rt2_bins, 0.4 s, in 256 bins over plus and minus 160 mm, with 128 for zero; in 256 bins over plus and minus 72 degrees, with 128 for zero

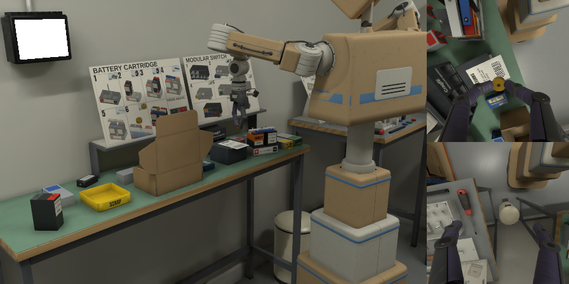R 341 -376 177, 0 0 -100, 0 100 0, 126, tips 0 -74 146, 0 74 147. L 352 326 166, 1 0 -100, -99 16 -1, 17, tips 0 19 144, 0 -15 146. Base. Camera -1066 1302 602, 82 -49 -28, -52 -85 -2

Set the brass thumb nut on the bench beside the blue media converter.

0 128 128 128 128 128 128 0 128 128 128 128 128 128 106 193 118 128 128 121 249 128 128 128 128 128 128 128 128 128
